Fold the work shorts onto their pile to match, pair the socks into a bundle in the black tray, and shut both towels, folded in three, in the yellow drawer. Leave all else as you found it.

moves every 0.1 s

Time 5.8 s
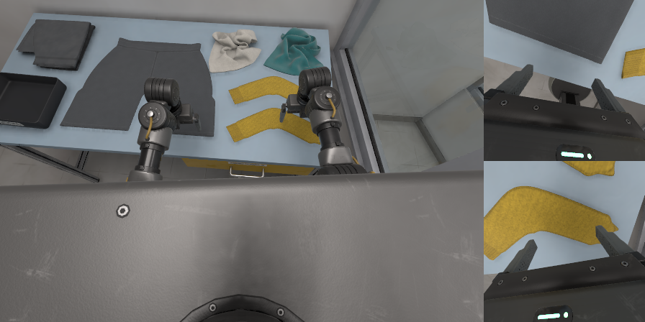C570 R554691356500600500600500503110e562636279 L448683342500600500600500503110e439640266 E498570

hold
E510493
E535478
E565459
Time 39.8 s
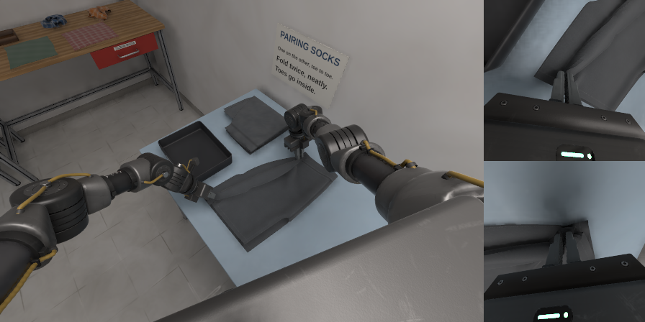C554 R564698394522597486584488552008e563609334 L474696347544588517583468454004e414601291 E480554

hold
hold
Re499495504 L500500500
hold
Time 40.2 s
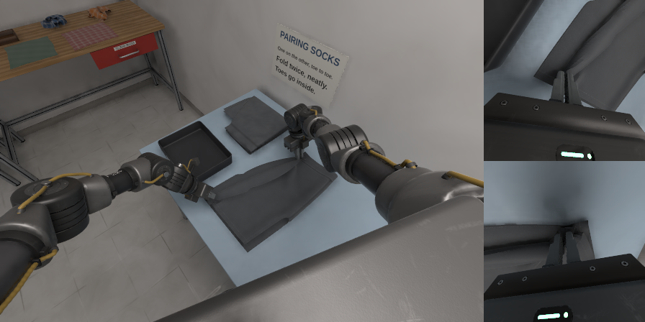C554 R564698394522597487584488552008e562609334 L473696347543589517583468453004e414601292 E480554

Re497488509
R501498499499500500500 L500498499
R502493498 L501492497499500499500
R503491496 L502486495
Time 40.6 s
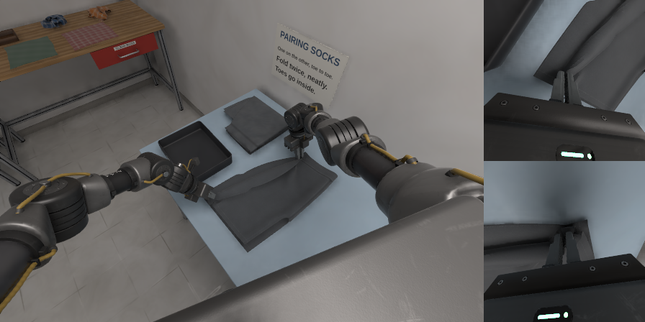C554 R564697394522597486584489552008e563606336 L474696347543589517583468453004e413601291 E480554

R505489496 L503483494499500499500
R505487496499500499500 L503482494499500499500
R505488495 L503483494498500499500
R505488495 L504483493
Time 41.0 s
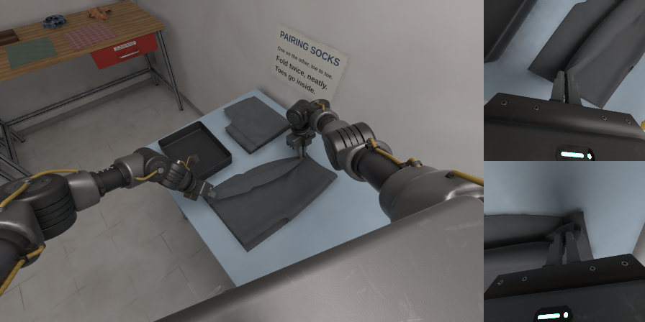C554 R566692392523596485584488553008e567608335 L475688344545588515582466454004e408598292 E480554

R506487494499500500500 L505482492498500499500e491489502
R506487494 L506481492
R507486493499500499500 L507479490498501499500
R507485492 L509478488498501498500
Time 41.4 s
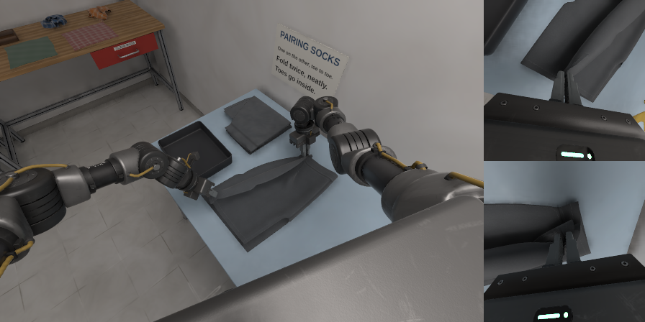C554 R568688390523596485584489553008e570611332 L477682341546588514582465455004e405594292 E480554

R508484489 L511476487497500498500
R509485488499500499500 L511478486497500498500
R509487489498500499500 L510481488497500497500
R507492492 L506490492497500497500
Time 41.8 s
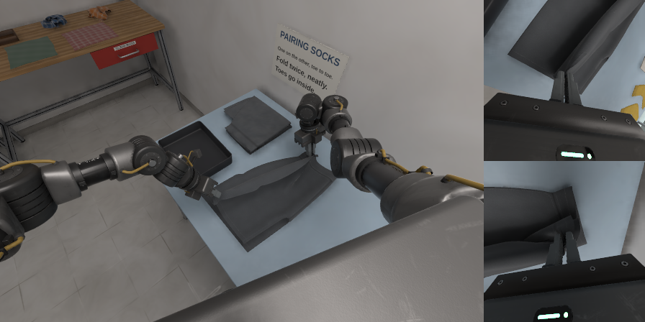C554 R572681386524596484584488553008e571614330 L482672336549587510580460456004e402591292 E480554

R503500497498500499500 L502504497497500497500
R500508500 L498517501497500498500
R498514502499499499500 L496523504497500498500
R497517504 L495524506
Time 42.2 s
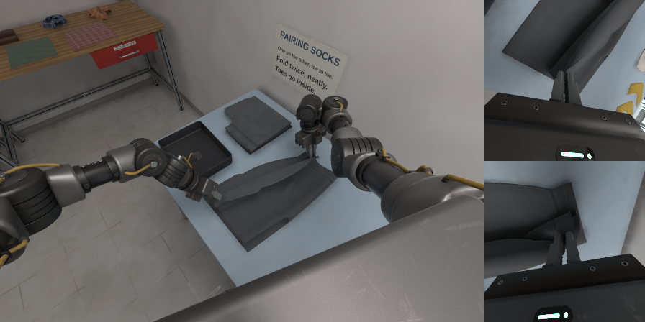C554 R572683385525595482584488553008e571613330 L482676335552585506579455458004e404594292 E480554

R497516505 L494522507499500499500
R496514506 L493520507499500499500
R494513506 L493518508499500499500
R494513506 L493518508499500499500
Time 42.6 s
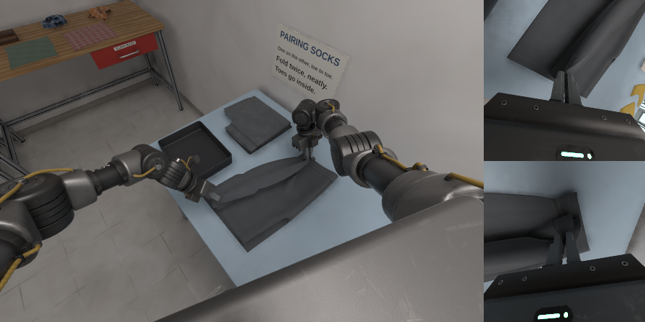C554 R570689387525595481584488554008e570611332 L479685339553585505578453458004e408598291 E480554

R495512505 L494518506
R497512504 L495517505499500500500
R498512503 L496517504
R498512503 L497517504
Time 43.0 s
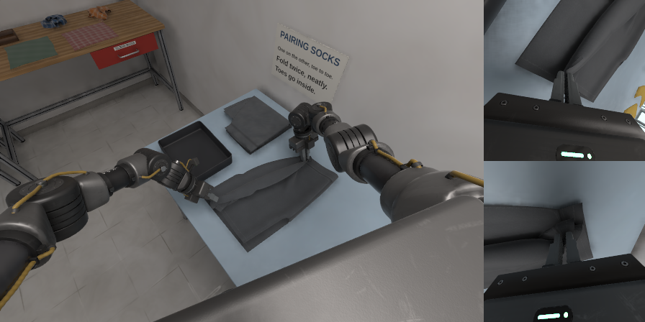C554 R569695389525595482584488553008e567609334 L477692341554584504578452459004e414601292 E480554

R498512502 L497517503
R499509502 L498513503
R500505501 L498507501
L499502500
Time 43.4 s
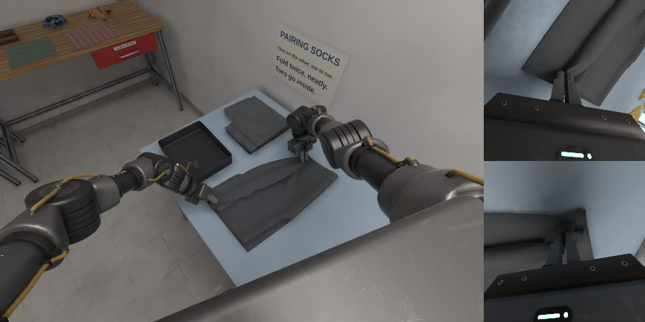C554 R569698390525595482584488554008e564607336 L476697342554584504578452459004e418603291 E480554

hold
hold
hold
R500501500
Re497495503
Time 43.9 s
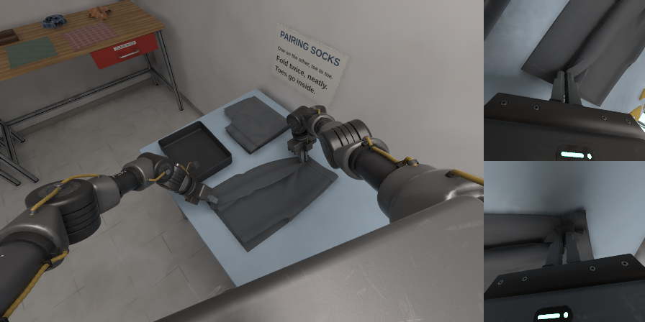C554 R568698390525595482584488554008e564607336 L476697342554584504578452459004e418603292 E480554

Re494489507
Re492484510
Re490483511
Re490484509
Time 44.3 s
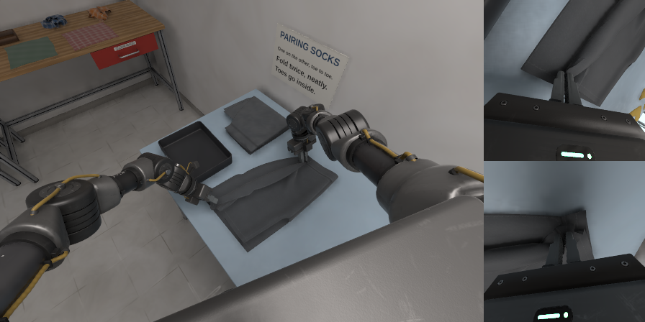C554 R568699390525595482584488554008e561601339 L476697342554584504578452459004e418603292 E480554

R498497503503500501500e496488507 L497496502501499501500
R495494506506501503500e504493504 L494491505503498501500e484493500
R495490505507501505500e514498501 L495485504505498501500
R498487502507500506500e526506496 L498481501506498500500
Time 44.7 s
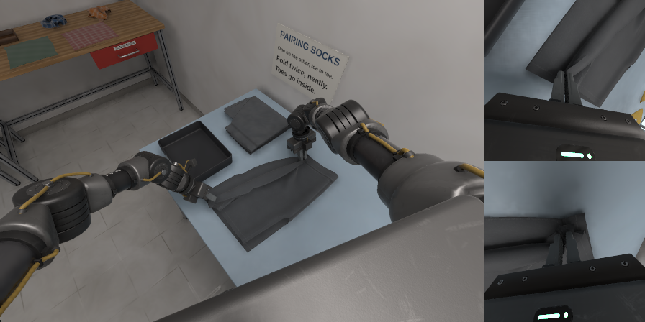C554 R567697391523596487584487552008e562598341 L475695343553585507579454459004e413601291 E480554

R501482498508499507500e542514489 L502475497508498500500
R503480493508499507500e552518483 L504469495510497501500
R505477491508500508500e552518479 L506465493511497501500
R505477491508500508500 L507466490511497500500
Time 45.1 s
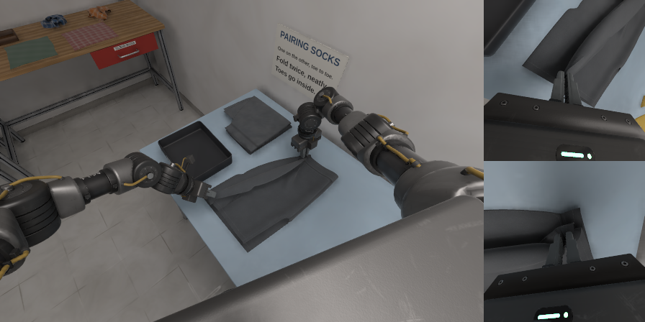C554 R567689390513599500585489551008e580605335 L476683342551583521581462456004e400598288 E480554

R506476493509500508500 L508467489511498500500
R507477493510499507500e543505479 L509469488510498500500
R508478492510499507500e546498479 L511470486510498500500
R509479489509499507500e545494479 L513471484510498500500
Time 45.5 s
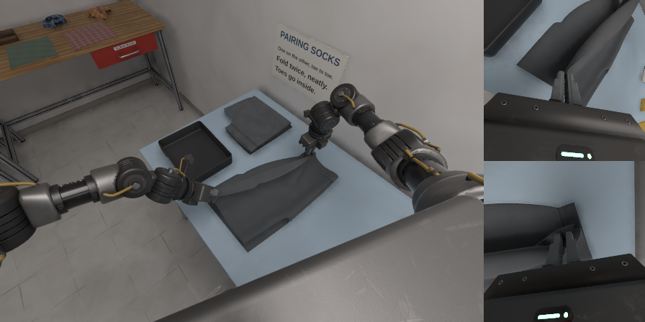C554 R570680388503599514586490551008e598608326 L480670337550579535583468454004e392597284 E480554

R510480488509500507500e545492478 L515472482510498501500
R510481487509500507500e544489477 L516474481509498501500
R510482487509499507500e544486476 L517475480509499501500
R511482486508499507500e541486474 L517476478509499501500
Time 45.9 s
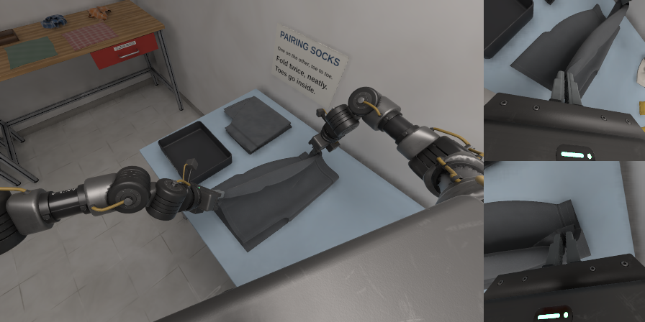C554 R574672383494596526586492550008e615603317 L486659329548574547584476452004e390597283 E480554

R512484485508499507500e538487471 L519478477509499501500
R513484484508500507500 L520479476508499501500
R514485483508500506500 L521481474508499501500
R514486483508500506500 L522483473508499502500e520509507
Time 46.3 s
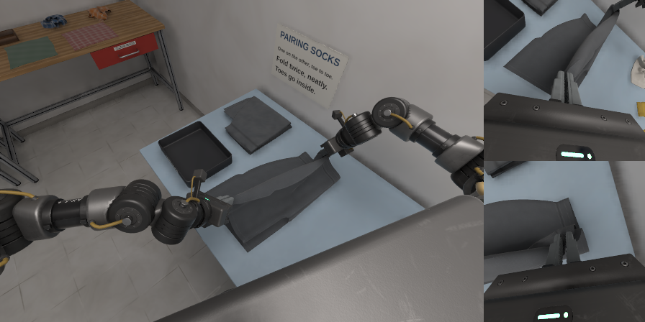C554 R578667377487593535587494549008e630598305 L493651321546570555585482451004e394599284 E480554

R514489482508499505500 L523486472507500502500e524509508
R514490482507499505500 L524487472506500502500e529511510
R513492484506499505500e524477473 L521490475505500502500e529516506
R511494487505500504500 L518493479504500501500e529527495
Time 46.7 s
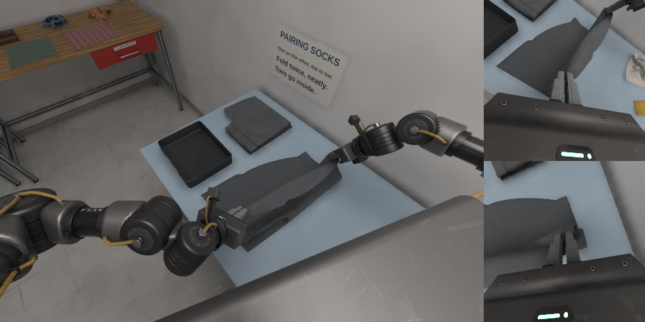C554 R585662369479587544587496549008e641588294 L503645309544565562586489450004e405604287 E480554

R510496488504500503500 L516495481504500501500e531555469
R509496488504500502500 L515496482503499501500e535572448
R509497488503500502500 L513497482503499502500e533560449
R508498490503500502500 L510497484e523534469
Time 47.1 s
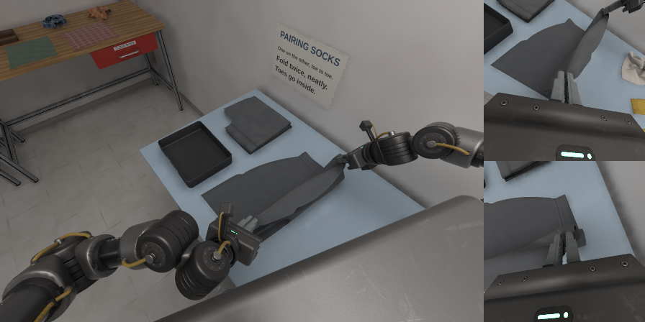C554 R589661364476584548587496549008e646580288 L509643301543563564586493449004e417627271 E480554

R505499493 L508498489502500501500e514515487
R502500497 L505499495e507506495
R501500500 Le503502499
hold
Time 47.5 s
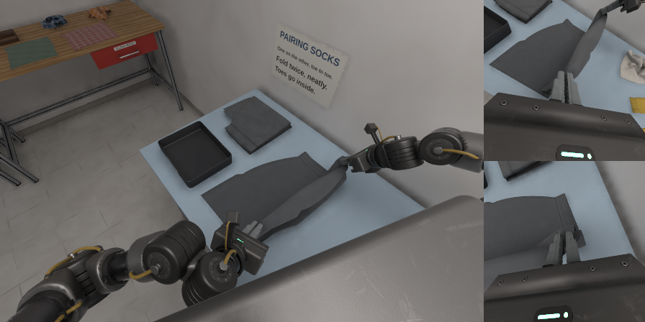C554 R590661362475583550587497549008e648576287 L511643298543562566586494449004e421630267 E480554

hold
hold
hold
hold
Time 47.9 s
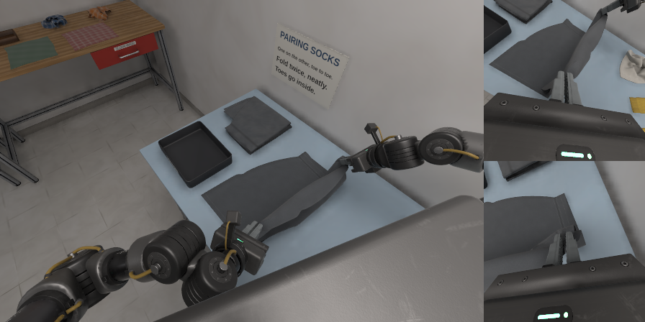C554 R590661363475583550587497549008e648576288 L511643299543562566586494449004e421630267 E480554

hold
hold
hold
hold
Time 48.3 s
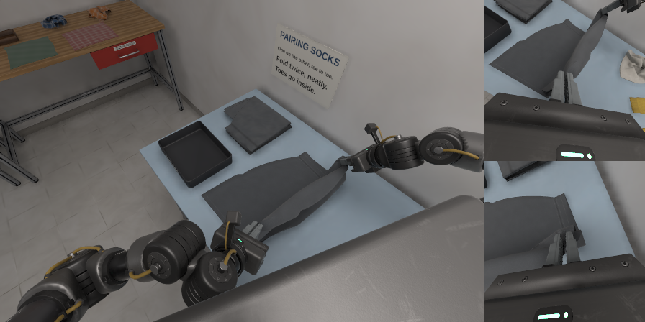C554 R590661363475583550587497549008e648576287 L511643298543562565586494449004e421630267 E480554

hold
hold
hold
hold
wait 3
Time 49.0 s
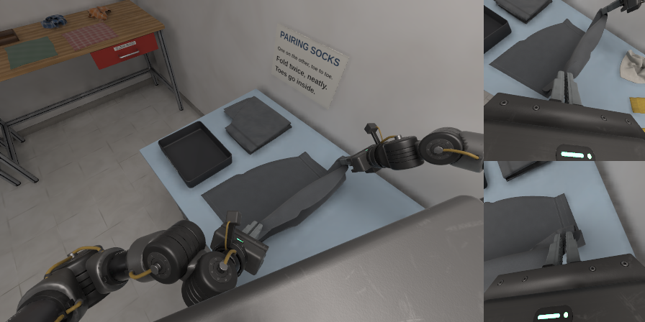C554 R590661363475583550587497549008e648576288 L511643298543562565586494449004e421630267 E480554

R499504502 L499506501
R498508503 L496513503500500499500
R497508505 L494512508
R496505506499500500500 L491509512e511429557
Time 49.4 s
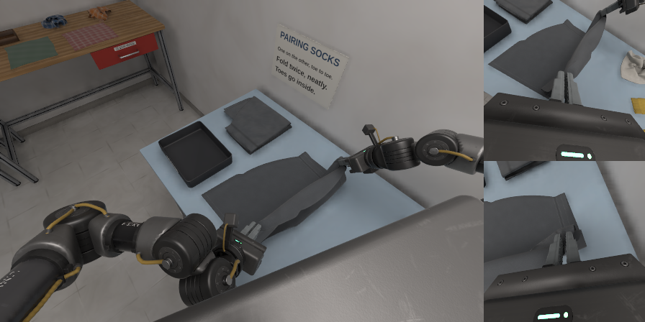C554 R590663364475583550587497549008e647580287 L510646300544561566586494449004e423610288 E480554

R496502506498500499500 L498504507497500500500e520429546
R495499504 L496501505498501499500e538400547
R495499504499500499500 L491503507498500500500e554384540
R496502504498500499500 L487505510497500501500e560391521
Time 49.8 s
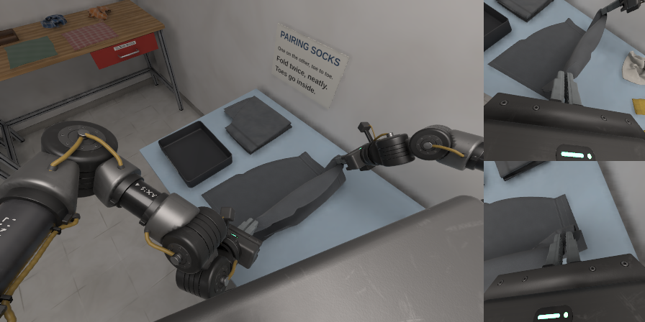C554 R588663366476584548587497549008e645584289 L509647302544562565586492449004e437573306 E480554

R496501506498500498500 L487504512e543421506
R495501506498500498500 L488502512498500501500e517457500
R493501506498500498500 L489500511498500499500e489485502
R492501507497500498500 L488502511498500499500e470502502
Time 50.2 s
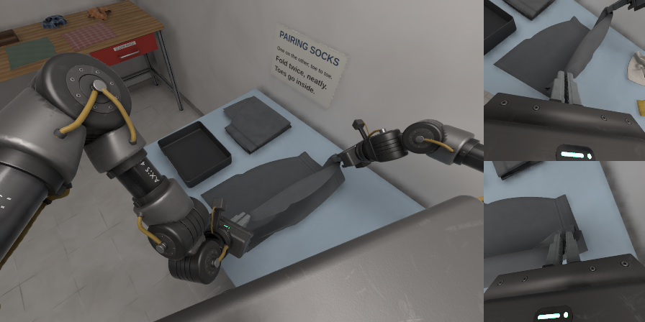C554 R585665368478586545587497549008e641588292 L503648307543564563586491450004e445552307 E480554

R490504511496500496500 L483506518496500498500e449513501
R488507515494500495500 L481509523495501498500e438517497
R486508518493500495500 L479511527494501498500e437515493
R485509517493500494500 L479514526493501498500e444518490
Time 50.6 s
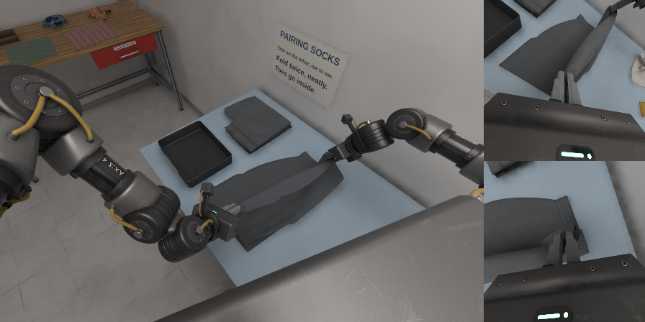C554 R581667374482590539587496550008e633596300 L496651316545567559586486450004e424557306 E480554

R486510515493500494500 L479516525493501499500e450518488
R487512514492501494500 L479517523492501499500e456520486
R489513514492501493500 L480519522492501499500e463520486
R489514514492500493500e466505531 L482521521491501499500e470523486
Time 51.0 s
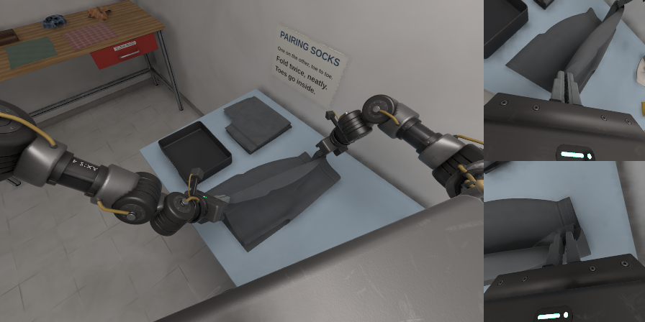C554 R576672380490595529587494550008e620603313 L488659326547572551585479451004e406565302 E480554

R489515513491500493500e466502530 L483523520491501500500e475525486
R490516512491500493500 L484523519491501500500e482526487
R491517510491500493500 L485524517491501500500e486527487
R492517510491501493500 L486525515491502500500e493525490
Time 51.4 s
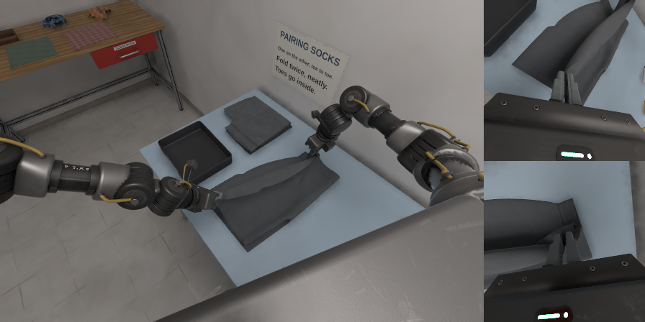C554 R572679385499599516586492551008e606604324 L482668334548578540584473453004e398576296 E480554

R493518509491501492500 L487527514490502499500
R493519508491500492500 L489528512490502499500
R494520507491500492500 L491528511490502500500
R495519506491500493500 L493528509490502501500
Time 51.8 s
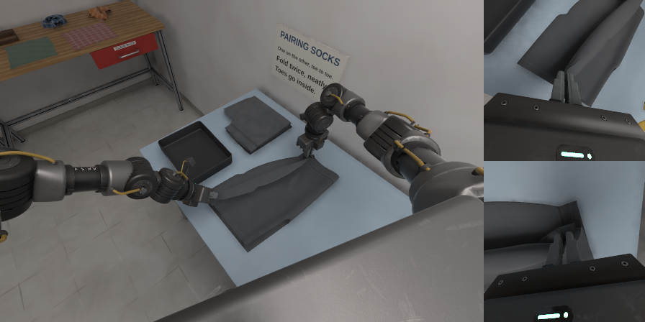C554 R569686389509600503585491551008e588602334 L478680339550582527582465454004e401583295 E480554

R497516504492501493500 L495524507491502500500
R499514505493501494500 L496521504492502500500
R498513505495500494500e448487514 L497519503493502500500
R497512506497499494500e468497504 L498519501494502500500
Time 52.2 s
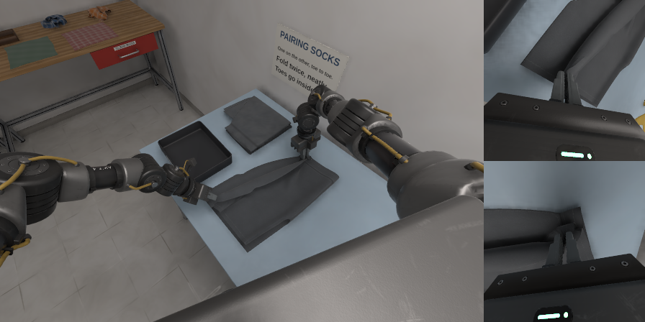C554 R568692391517598493585489552008e566596342 L476689341551585515580460456004e408589296 E480554

R500513499495500494500e491510495 L498518501495501500500
R504511496494501496500e498511494 L500515501495501500500
R504510495494501497500e495509496 L500513501495501501500
R502506498e495504498 L500507500
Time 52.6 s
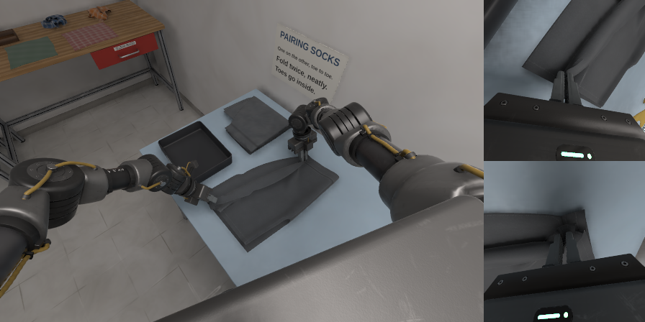C554 R568697390523596485584488553008e562599340 L475696342551585508580456458004e414593296 E480554

R500503499
R500500501500500499500 L498500500500500500500
hold
L500500500
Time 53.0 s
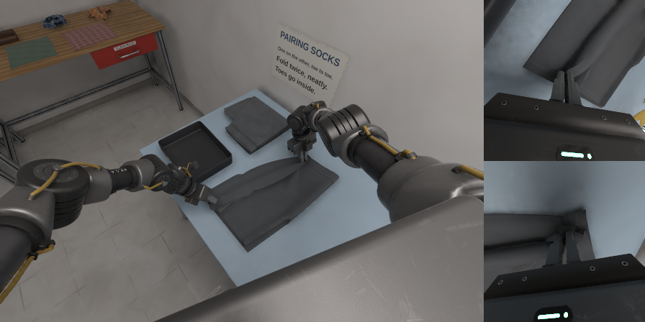C554 R568698390524596484584488553008e562600340 L476697342551586508579456458004e416594296 E480554

hold
R500500500
hold
R499500501502500501500 L498499502501501501500
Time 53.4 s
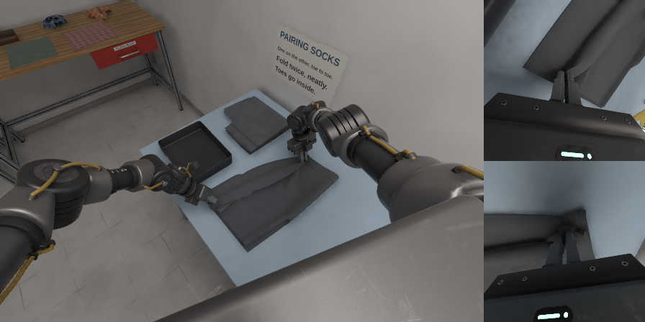C554 R568698390524596484584488553008e562600340 L476697342551586508580456458004e416594296 E480554

R498501503503499502500e507505497 L497498504503501502500
R498501504504499503500 L496499506504501503500
R498501502503500504500e513510494 L496500505503500503500
R498499502504500504500 L496499505503500503500
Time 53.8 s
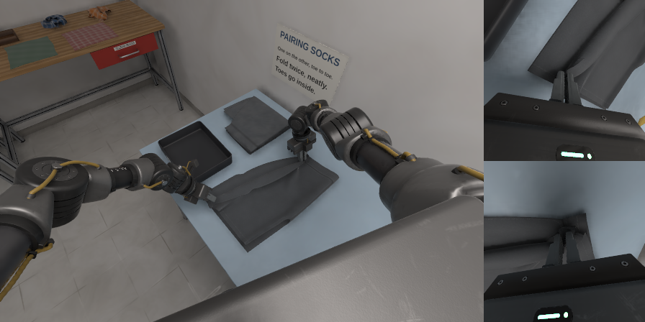C554 R567698391521597488584488553008e565602339 L474696344548587511580461455004e416593296 E480554

R498499502504500503500 L496499504504500503500
R498500502502500502500 L497499503
R499500501500500501512 L498500501501500501512
L498500501501500501500
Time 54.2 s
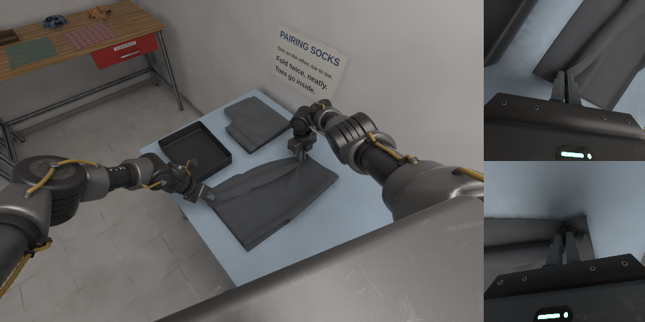C554 R566698392517598491585490552008e567604338 L473696346546588514581465454004e415592297 E480554

R500500500501500500522 L499500501501500502522
R500500501502500501500 L499500502502500502500
R500499501503500503508 L499499503502500501508
R498499502504500504500 L496500504502500501500
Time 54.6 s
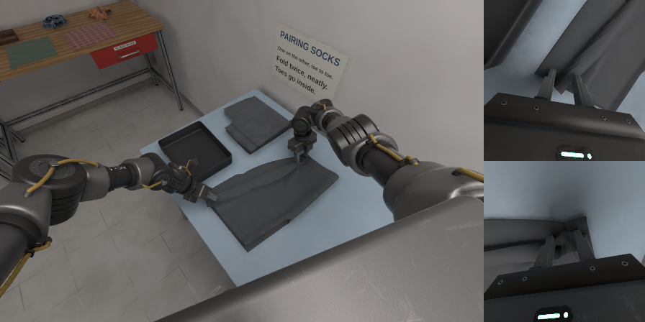C554 R566698392516599494585490552038e569605336 L472696346544588516582467453034e415592297 E480554

R497498503505500504500 L495499505502500502500
R496498504506500505500 L495499506503500502500
R496497505506500505500 L495498507503500503500
R495497505505500505500 L494498507503500503500e498501499
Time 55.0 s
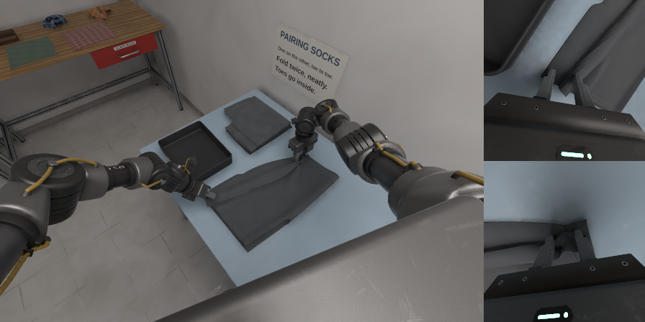C554 R565697394510600501585491551038e575609333 L470696349542589519583471452034e415591297 E480554

R494495507505500505500 L494497508504500503503e496502498
R494495507506500505500 L493497507504500503500
R493493508506500505500 L494494507504500503500
R494490506506500505500 L494491507504500503500
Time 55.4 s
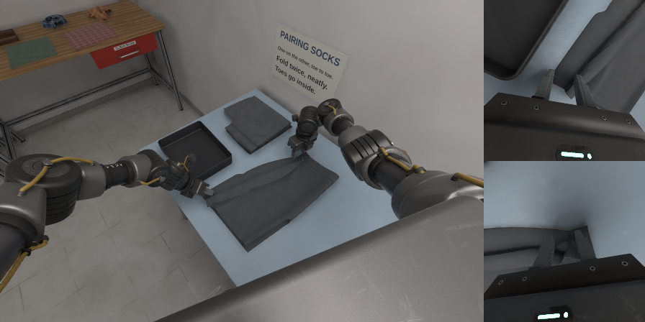C554 R562695397503600509586493550038e579612330 L468694352538590524584478451037e414591297 E480554

R495486506506500505506 L495487506504500503503
R497481504506500505500 L496480504504500503500
R497475503505500505500 L498472502504500503504
R499468501505500505500 L499467501504500503500
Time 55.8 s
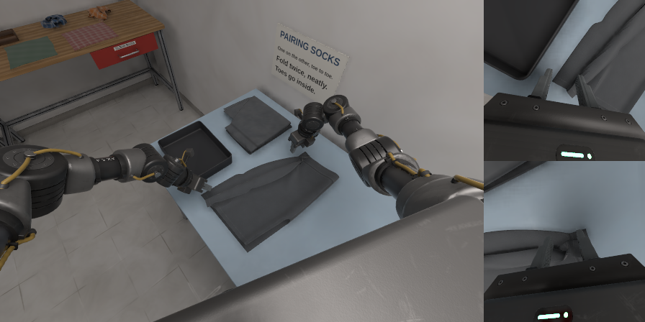C554 R561687399496598517586495550044e584614327 L466687353534590529585484450044e409585298 E480554

R500465500505500505500 L500465500503500503500e491471506
R501467499506500505500 L500468499503500504500
R501473499505500504500 L500473500504500503500
R500484500503500503500 L500484500
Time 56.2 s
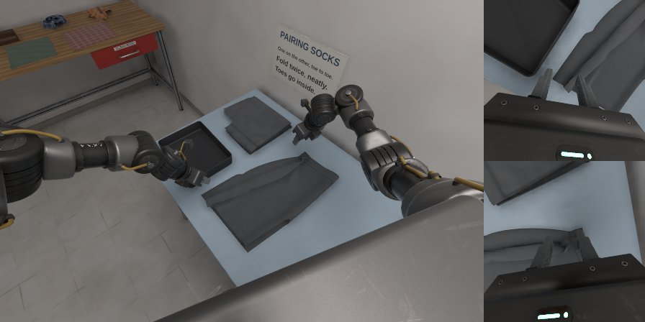C554 R561674399490596525587496549044e589615324 L466674354530589534586491449044e405575300 E480554

R499493500
L500499500500500500500
hold
hold
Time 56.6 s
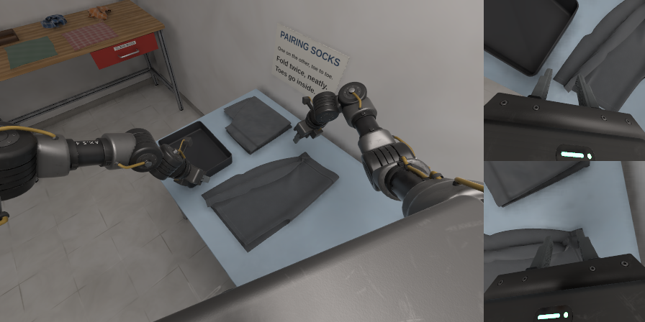C554 R561673399489596526587497549044e590614324 L466672354529589534586492449044e405573299 E480554

R495501494499500499506 L493500495499497501500
R490501487498500499512e499500501 L485500490498494501500
R487501483497500499500e506493504 L479501487498492501500
R488501483496501498514e512485508 L478501486498492501500
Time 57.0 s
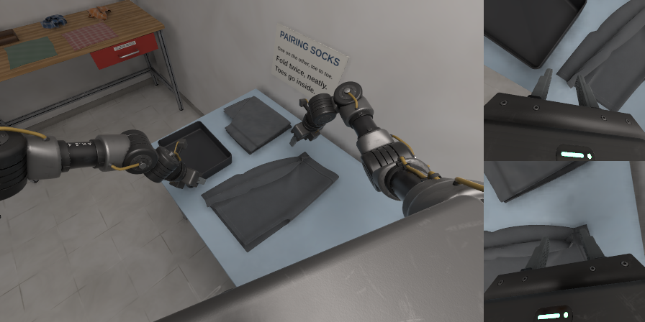C554 R557673395490597524587497549056e590614324 L461672350526590535589492455044e401573298 E480554

R489502483496501498500e511483509 L479501485498492501500
R490504483496501499508e508485508 L479501485498491501500
R490505482495501499500e506486508 L477501484498491501500
R490506482495501499509e503488508 L476501484498491501500
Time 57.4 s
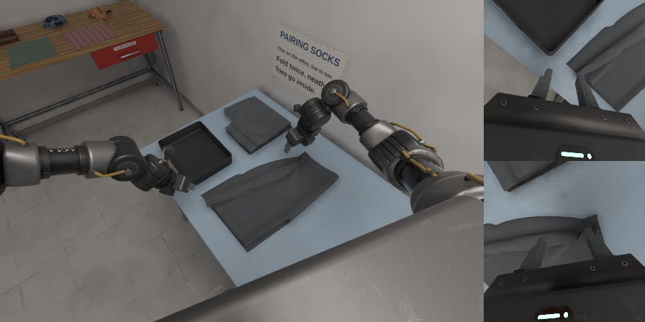C554 R553675388493598518588497548072e594608327 L452673344520591535594492467044e394572295 E480554

R489506481495501498500e500490507 L474501483498490501500
R490508481495501498509e498492506 L473501482497489502500
R491508482495501498500e497494506 L473501482497489502500
R493510482494501498509e496496505 L473500482497489502500
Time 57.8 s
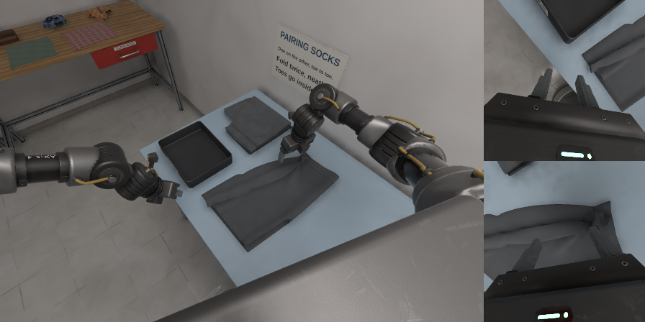C554 R550677381496599513588498547090e594605330 L443673338514593535598493479044e387572291 E480554

R493510483494501498500e494497505 L472500481498489501500
R494511483495501498509e494498504 L472500481498489501500
R495511484495501498500e494498503 L471502480497489501500
R496512485495501499500e494498504 L471501480497489502500
